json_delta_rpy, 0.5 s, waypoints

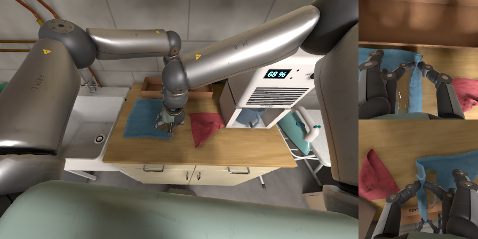R 441 68 125, 19 10 -98, -4 100 9, 2, tips 0 -3 144, 23 77 145, 0 17 145, -23 78 145. L 693 89 122, 34 2 -94, 5 -100 -1, 2, tips 0 7 145, 23 -78 145, 0 -12 146, -23 -78 145. Base. Head 6 54. Camera 129 8 597, 59 6 -81, 10 -100 0

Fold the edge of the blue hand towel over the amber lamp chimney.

{"right": {"position": {"x": -1.8, "y": 60.7, "z": -46.5}, "rotation": {"roll": 3.0, "pitch": 0.1, "yaw": 0.4}, "grip": 0.00, "thumb": {"thumb_x": 0.0, "thumb_y": 8.5, "thumb_z": -4.5}, "index": {"index_x": 0.0, "index_y": 0.7, "index_z": -0.1}, "middle": {"middle_x": 0.0, "middle_y": -12.5, "middle_z": -4.5}, "ring": {"ring_x": 0.0, "ring_y": 0.3, "ring_z": 0.2}}, "left": {"position": {"x": -3.0, "y": 62.5, "z": -46.3}, "rotation": {"roll": 0.1, "pitch": 0.2, "yaw": 0.0}, "grip": 0.00, "thumb": {"thumb_x": 0.0, "thumb_y": -10.5, "thumb_z": -5.2}, "index": {"index_x": 0.0, "index_y": -0.7, "index_z": -0.4}, "middle": {"middle_x": 0.0, "middle_y": 15.1, "middle_z": -6.2}, "ring": {"ring_x": 0.0, "ring_y": -0.1, "ring_z": -0.1}}, "base": {"forward": -0.1, "left": 0.0, "turn_left": 0.0}}
